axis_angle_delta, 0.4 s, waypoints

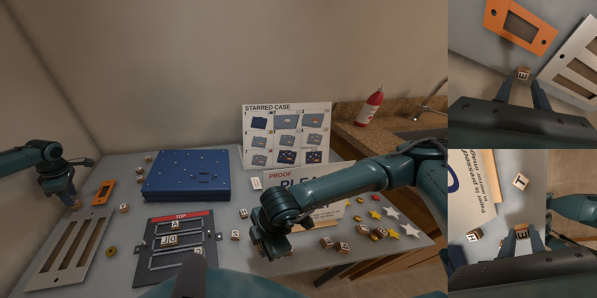R 271 -150 56, 1 1 -100, -99 -13 -1, 27. L 535 482 56, -5 18 -98, -96 -27 0, 38. Base. Camera 114 -14 550, 77 -12 -62, -16 -99 0

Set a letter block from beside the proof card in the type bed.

right position: 0.6 5.4 2.2; rotation: -0.01 0.00 1.00 43.8; gripper: 0.0
left position: 0.0 0.0 0.0
base: 0.0 0.0 0.0
